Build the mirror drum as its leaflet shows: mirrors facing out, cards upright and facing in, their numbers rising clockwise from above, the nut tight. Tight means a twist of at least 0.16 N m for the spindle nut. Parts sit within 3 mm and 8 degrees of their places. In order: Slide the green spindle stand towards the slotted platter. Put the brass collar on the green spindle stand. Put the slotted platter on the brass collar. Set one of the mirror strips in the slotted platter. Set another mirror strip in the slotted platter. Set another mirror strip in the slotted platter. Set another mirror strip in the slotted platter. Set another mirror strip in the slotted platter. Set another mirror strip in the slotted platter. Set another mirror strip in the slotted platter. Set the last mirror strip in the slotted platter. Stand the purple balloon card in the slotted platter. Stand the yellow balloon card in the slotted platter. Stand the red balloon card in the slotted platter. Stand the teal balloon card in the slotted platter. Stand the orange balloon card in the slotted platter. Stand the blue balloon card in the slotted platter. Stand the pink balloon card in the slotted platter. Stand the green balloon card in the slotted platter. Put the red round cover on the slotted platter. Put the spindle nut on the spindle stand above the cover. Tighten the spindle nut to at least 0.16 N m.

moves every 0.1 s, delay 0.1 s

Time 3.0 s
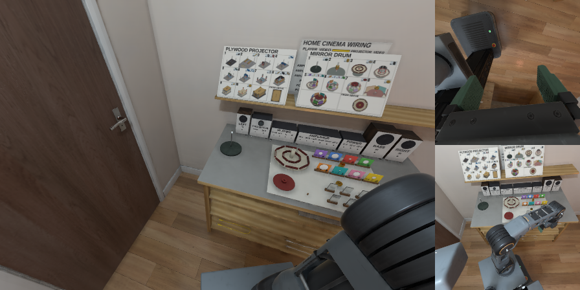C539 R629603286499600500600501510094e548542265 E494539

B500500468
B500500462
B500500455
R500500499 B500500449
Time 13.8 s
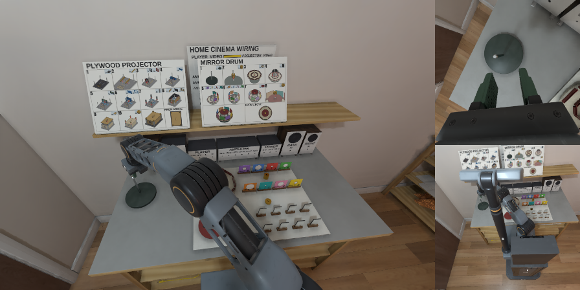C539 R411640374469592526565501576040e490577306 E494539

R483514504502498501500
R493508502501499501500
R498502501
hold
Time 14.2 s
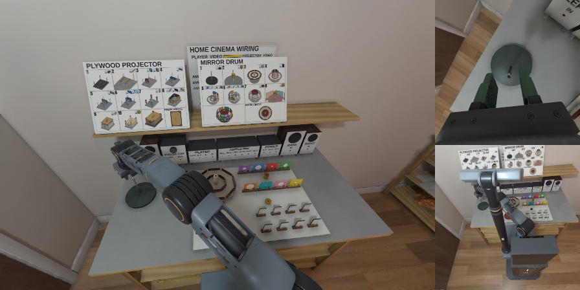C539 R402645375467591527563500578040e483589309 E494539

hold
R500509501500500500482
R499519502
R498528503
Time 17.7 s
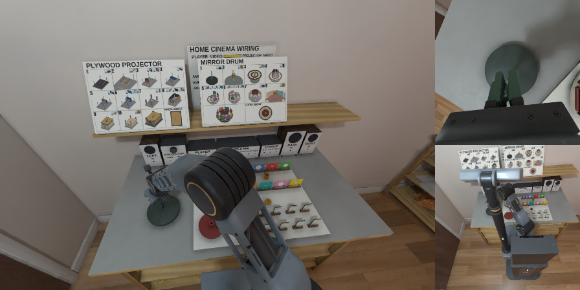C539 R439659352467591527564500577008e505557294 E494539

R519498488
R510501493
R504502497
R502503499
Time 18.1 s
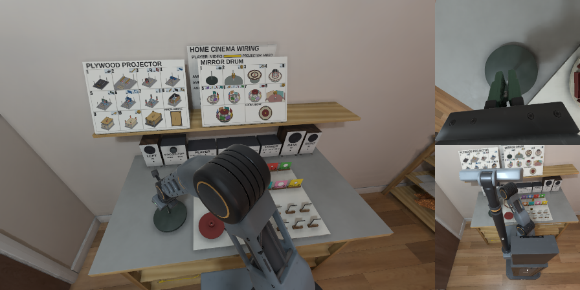C539 R445661348468591527564500577008e506556294 E494539

R501502499
R502502499
hold
hold
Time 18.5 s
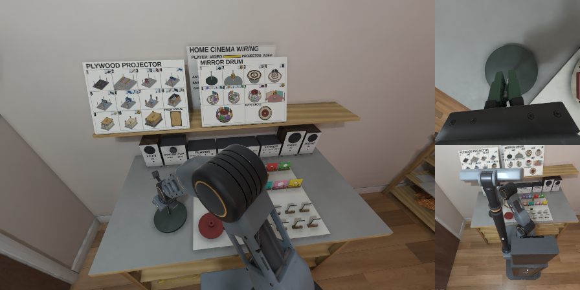C539 R445662348467591527563500577008e506556294 E494539

R501495499500500500500
hold
hold
hold
R501494499
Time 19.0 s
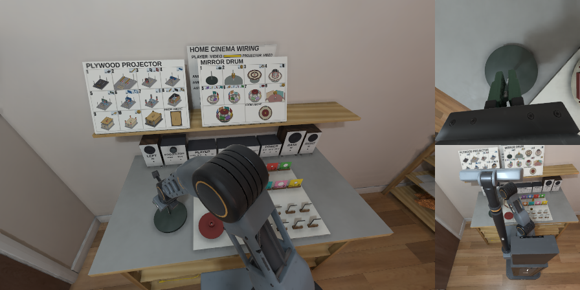C539 R445661348467591527564500577008e506556294 E494539

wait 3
R502494499
hold
hold
R501494499
R500499500500500500518
hold
hold
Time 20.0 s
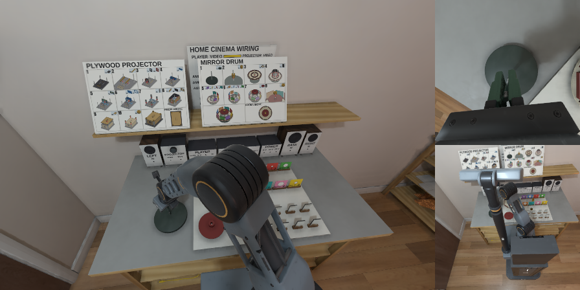C539 R445661348467591527563500577008e505556294 E494539

hold
hold
hold
hold
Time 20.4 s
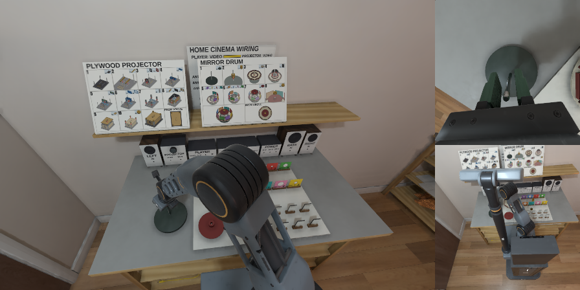C539 R445661348467591527563500577026e506556294 E494539

R501497499
R501491499
R500478500
R500466500
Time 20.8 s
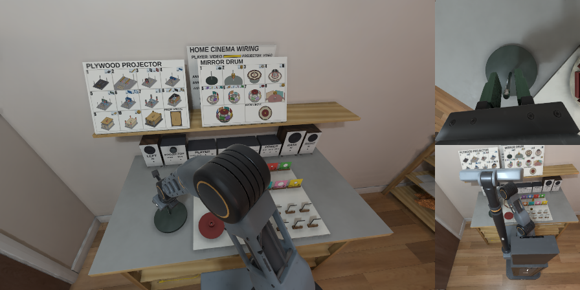C539 R445658348467591526563500577026e508554292 E494539

R501465500500501500500
R504474501498503499526
R513486506496505499500
R524495511496506499500
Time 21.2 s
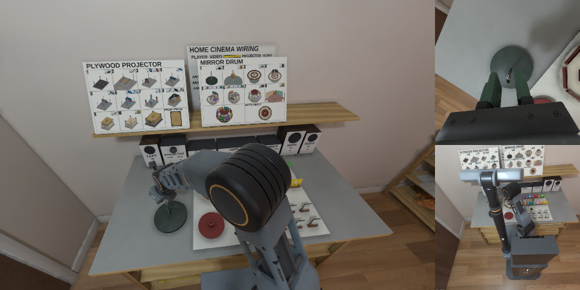C539 R446646348468591526565501576026e512551288 E494539

R538503517495507498500
R547508521494508498500
R554512524494509498500
R555512524495509498500
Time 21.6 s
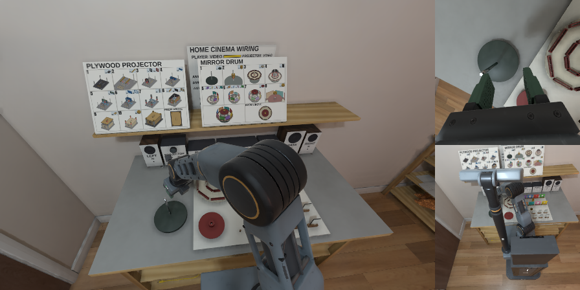C539 R461647355473594522572505569052e517549290 E494539

R554512524495509497500
R555513524494509497500
R555513525494509497500
R556513525495509497500
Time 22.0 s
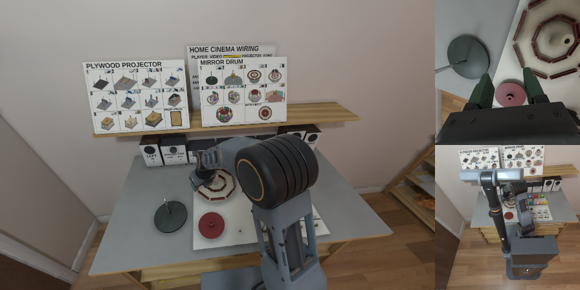C539 R487653366479596517582508557052e525551298 E494539

R555512525496509496500
R555512524496509496500
R555512524495510496500
R555512525495510497500
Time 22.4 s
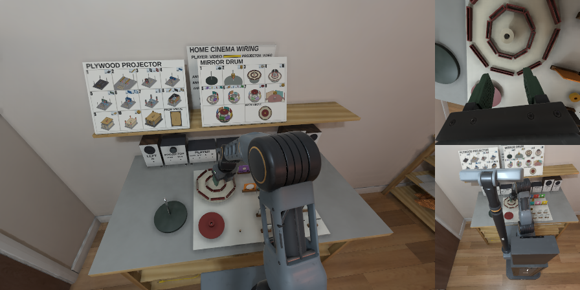C539 R508657375484598513588508546052e530554305 E494539

R555512525496509496500
R555512525496509496500
R555512525496510496500
R555512525496510496500
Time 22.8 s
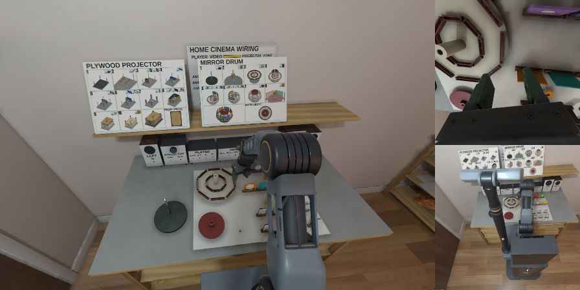C539 R531662386490599508594507533052e538561315 E494539

R555512525497509496500
R554512525497509495500
R550513523497509495500
R542514519498508496500
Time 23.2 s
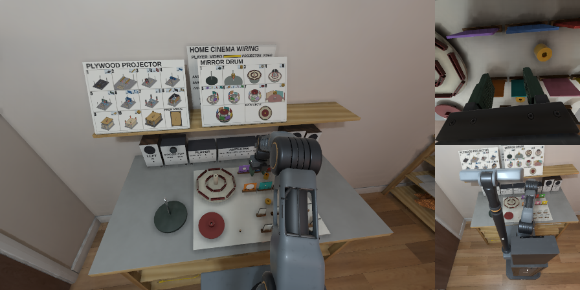C539 R558668398497600502598503517052e549574326 E494539

R529514513499505498500
R516513508499503498500
R506509504
hold
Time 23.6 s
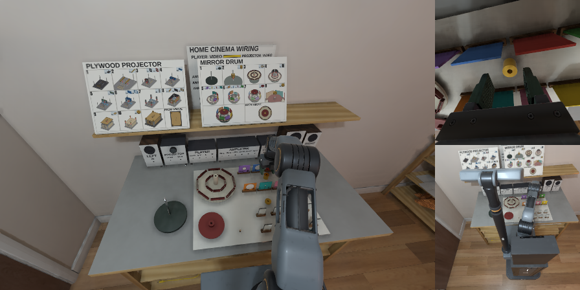C539 R568674402500600499599500510052e553582330 E494539

hold
hold
R500508502500500500497
R500516504500500500496
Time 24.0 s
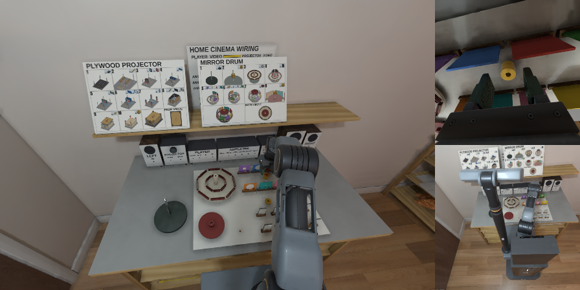C539 R569675403500600500599500510052e553583331 E494539

R500520504500500500508
R500517504501500500497
R500510502
hold
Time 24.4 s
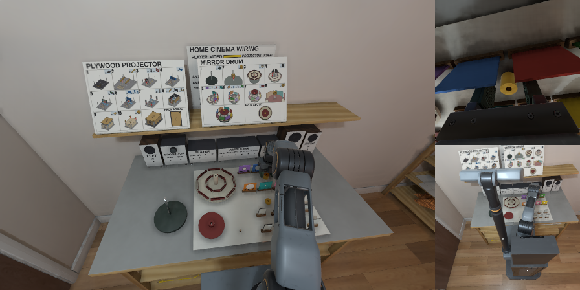C539 R569682404500600500599500510048e554588333 E494539

R500500500500500500496
R500499500500500500497
hold
R500500500500500500497
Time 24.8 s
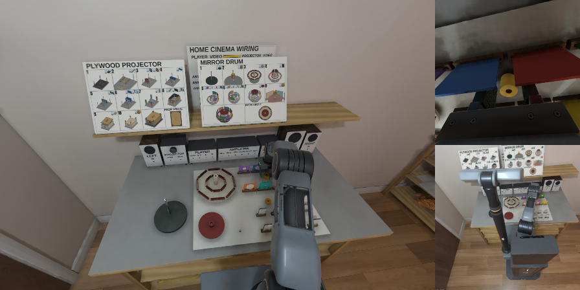C539 R569682404500600500599500510042e554588333 E494539

hold
R500500500500500500497
hold
R500500500500500500497
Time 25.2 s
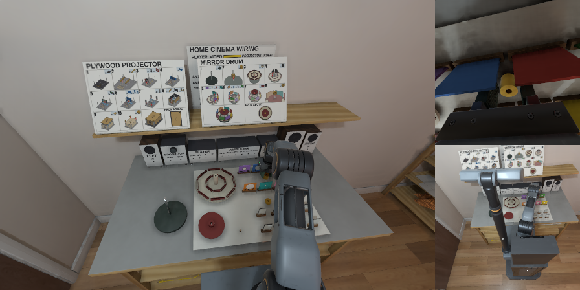C539 R569682404500600500599500510036e554588333 E494539

R500500500
R500500500500500500497
hold
R500500500500500500497
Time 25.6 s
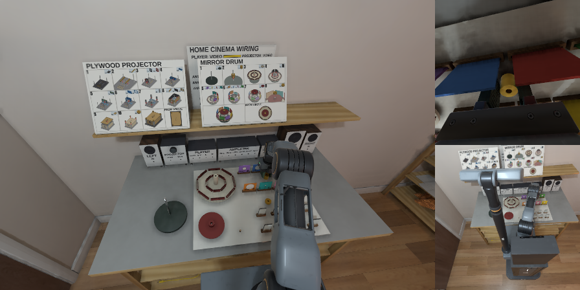C539 R569682404500600500599500510030e554588333 E494539

hold
R500500500500500500497
hold
hold
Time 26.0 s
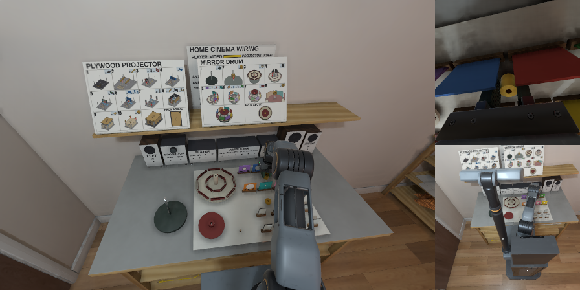C539 R569682404500600500599500510027e554588333 E494539

R500500500500500500496
R500500500500500500508
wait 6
R500492500
R499483499
R492479496
R483481492
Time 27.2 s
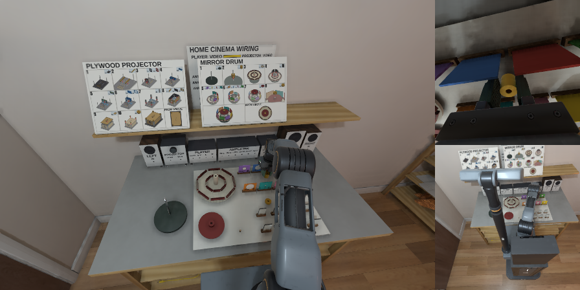C539 R567677404500600501599500510027e553584332 E494539

R469481487
R457481481
R448481477
R446482475
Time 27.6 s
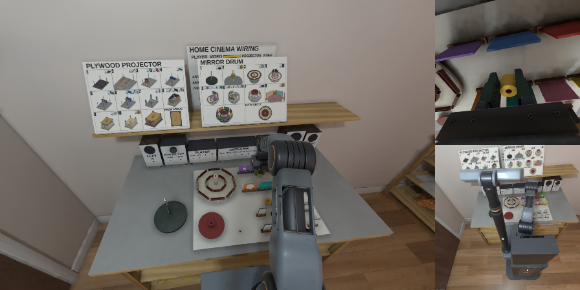C539 R550669396501600501599499510027e544572325 E494539

R444483474
R445483475
R445482475
R444482475
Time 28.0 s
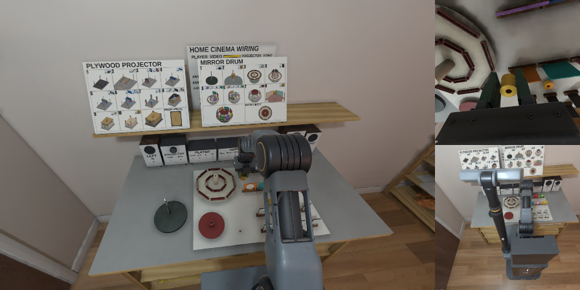C539 R530663387501600501599499510027e536564318 E494539

R444482475
R444482475
R445482475
R445483475
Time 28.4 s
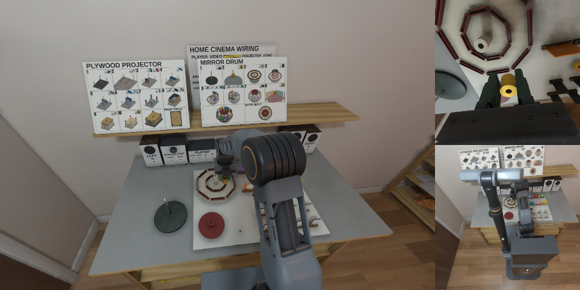C539 R503654375501600501599499510027e525556307 E494539

R444483475
R444482475
R444482475
R444482475
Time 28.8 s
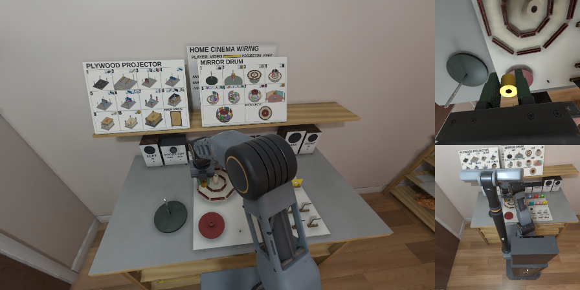C539 R482648365501600500599499510027e519555302 E494539

R444482475
R444482476500500501500
R448485477
R454489480
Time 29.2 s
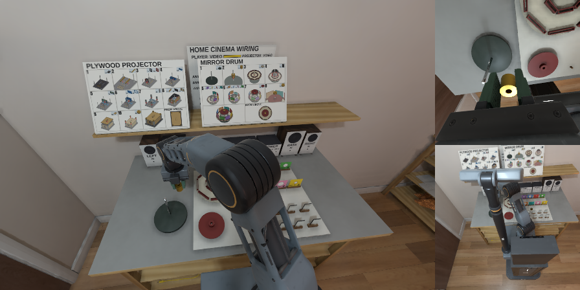C539 R456639353501600501599499510027e509555296 E494539

R467497486
R481504492
R492505496
hold
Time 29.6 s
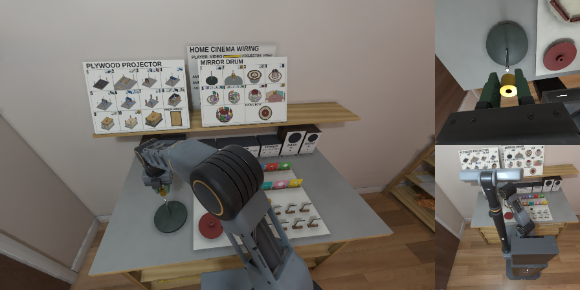C539 R446640349501600500599499510027e504557295 E494539

hold
hold
hold
R500507500
R500514500
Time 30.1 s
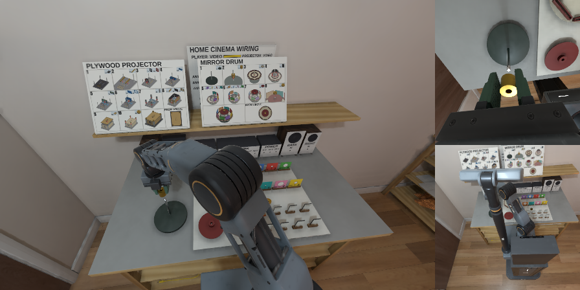C539 R446640349500600501599500510027e504557295 E494539

R501516500
R501514500
R501510500
R500506500
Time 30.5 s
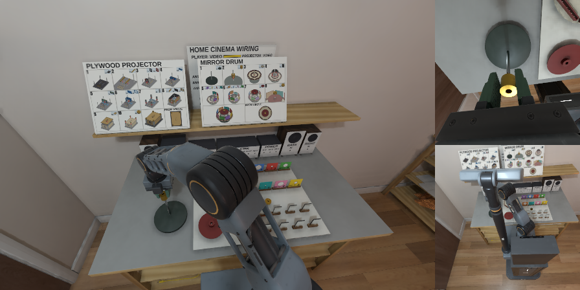C539 R447647349500600500599500510027e502559297 E494539

R500503500
hold
hold
hold
R500506500
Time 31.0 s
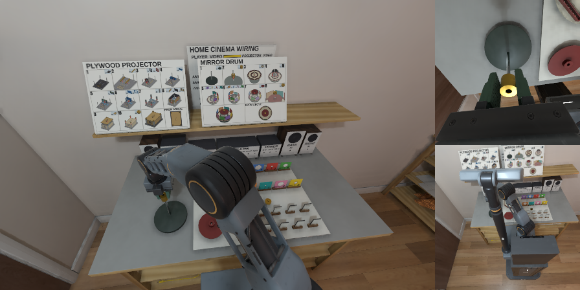C539 R447648349500600501599500510027e502560297 E494539

R500512500499500500500
R500514499494500500500
R500513499488500499500
R500516498480500498500
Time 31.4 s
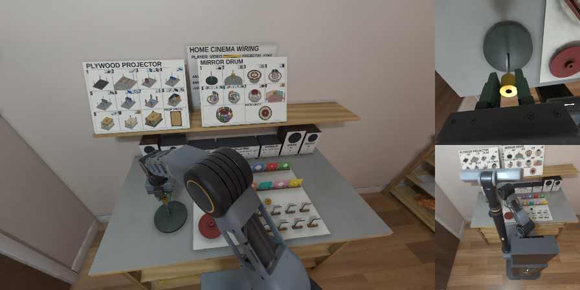C539 R447652349500600497599500510027e501561299 E494539

R500520497475500497500
R500520497476500498500
R501517498481500498500
R500516498488500499500
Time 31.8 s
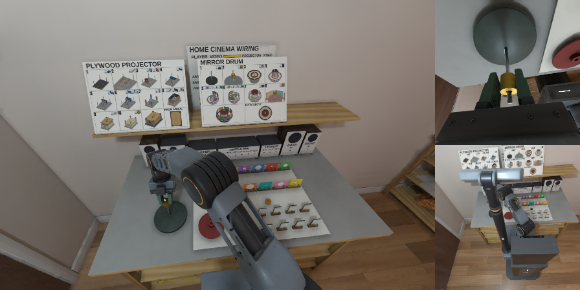C539 R447660348504594466599500510027e496574310 E494539

R500518499494500499500
R500523499498500500500
R500527500
R500527500
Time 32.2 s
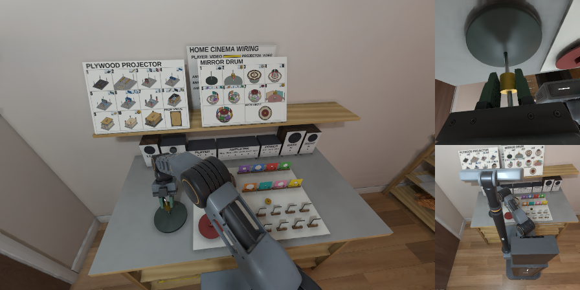C539 R447669348505589455599500511027e493584315 E494539

R500523500
R500517500
R500510500
R500504500
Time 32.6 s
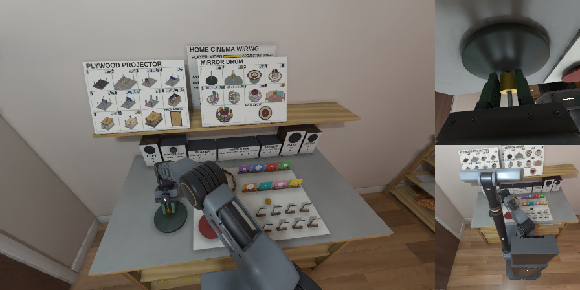C539 R447679348505589455599500511027e492588317 E494539

hold
hold
R500500500500500500517
hold
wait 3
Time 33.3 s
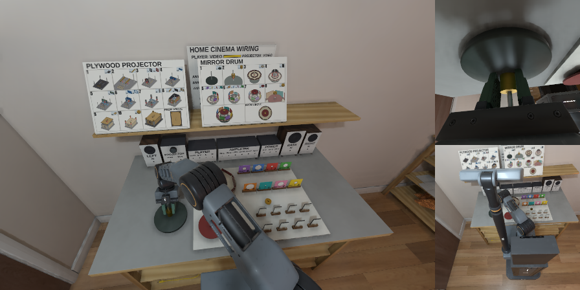C539 R447679348505589455599500511030e491588317 E494539

hold
hold
hold
R500495500
R500486499
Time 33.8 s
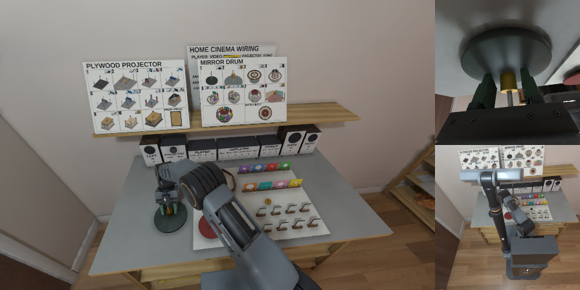C539 R447679348505589455599500511044e492588317 E494539

R500473499
R500461500
R502450501501500500500
R506444503502500500500
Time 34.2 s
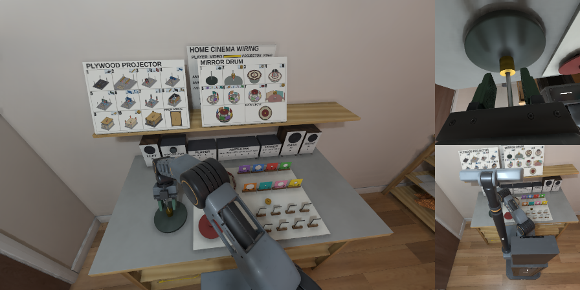C539 R447666348505589455599500511044e495579313 E494539

R514448509504500500504
R525459519507500500500
R537475528510500501500
R546491534512500501500
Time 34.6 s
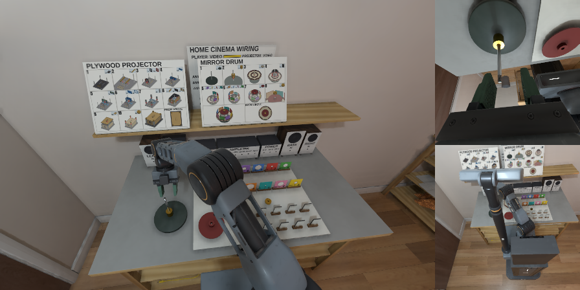C539 R454646354504593463599500511048e503568310 E494539

R550505537512500501500
R550514538512500501500
R550518537512500501500
R550520536513500501500
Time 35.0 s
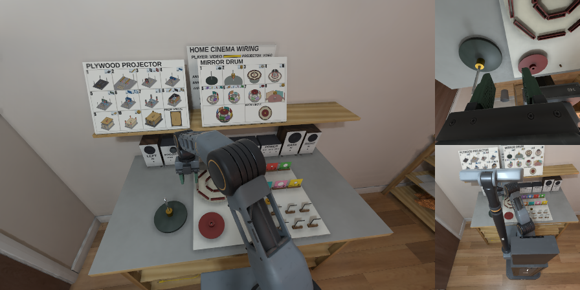C539 R473647367502598478599500510048e511564311 E494539

R547520535512500501500
R542520532511499501500
R532520524508499500500
R520519515506500500500
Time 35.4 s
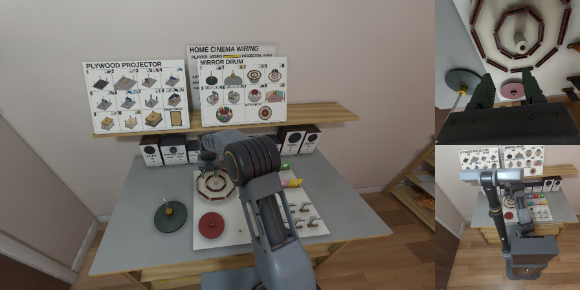C539 R493656382500600495599500511048e519564315 E494539

R509514507
R503506503
hold
hold
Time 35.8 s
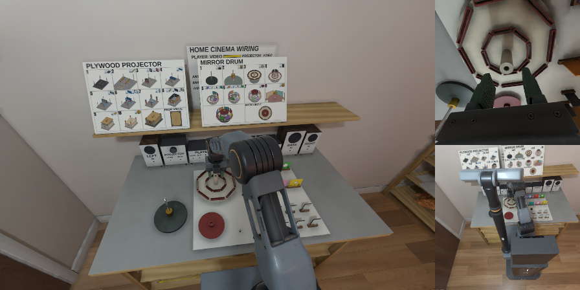C539 R499661386500600500599500511048e521566318 E494539

hold
R500506501500500500490
R500513503
R500518504
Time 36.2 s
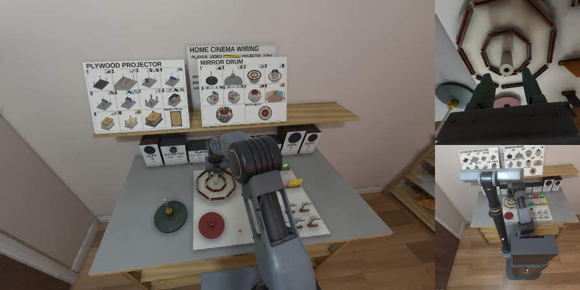C539 R499664387500600500599500511043e521568319 E494539

R499519505
R499518504
R499514504
R500507502
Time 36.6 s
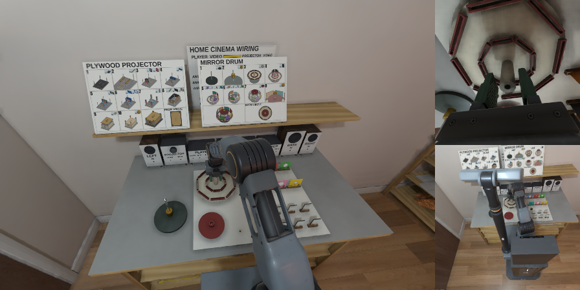C539 R498671388500600500599500511038e520571322 E494539

hold
hold
R500500500500500500462
hold
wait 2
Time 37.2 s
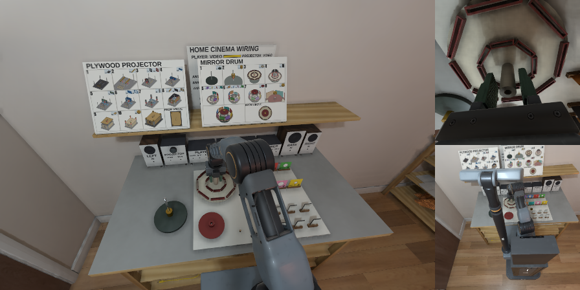C539 R498672389500600500599500511038e520573323 E494539

hold
hold
hold
hold
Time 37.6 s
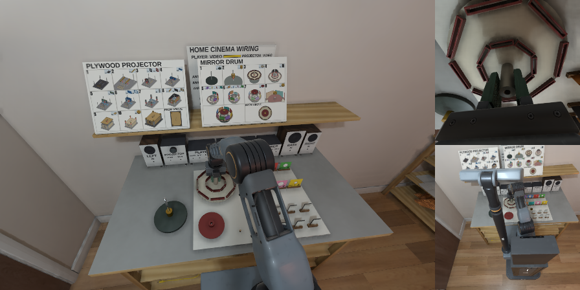C539 R498672389500600500599500511024e520573323 E494539

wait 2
R500492500
R500484500
R497477498
R493475494
R484472487
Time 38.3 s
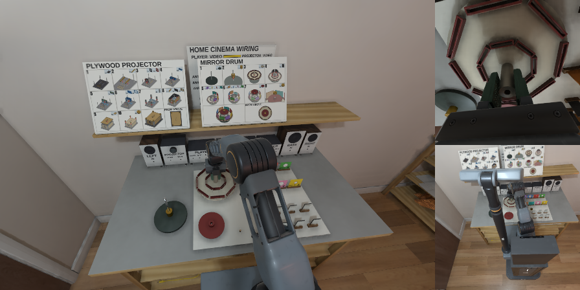C539 R497665388500600500599500511024e520568319 E494539

R475469479
R468467473
R465466471
R463466470
